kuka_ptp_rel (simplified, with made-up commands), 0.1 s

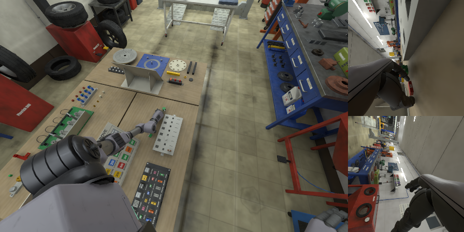R joints -11 52 135 154 46 -163, 509 -376 1270, 72 -62 -30, 67 53 52, 96, tips 15 -12 123, 26 105 124, 5 106 125, -16 106 122, -40 102 103. L joints -1 25 40 -124 -25 104, 424 564 855, 22 81 -55, -98 16 -15, 24, tips 14 -19 125, 23 -73 126, 5 -43 74, -11 -41 66, -27 -38 59. Torso joints 667. Base. Camera 201 51 1763, 31 38 -87, 78 -63 0

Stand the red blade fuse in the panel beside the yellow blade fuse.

R: PTP_REL {A1 -0.02, A2 0.10, A3 0.02, A4 -0.01, A5 0.04, A6 0.08}
L: PTP_REL {A1 -0.09, A2 -0.10, A3 0.11, A4 0.13, A5 -0.06, A6 -0.17}
L: SET_thumb({thumb_x 1.0, thumb_y -0.6, thumb_z -0.1})
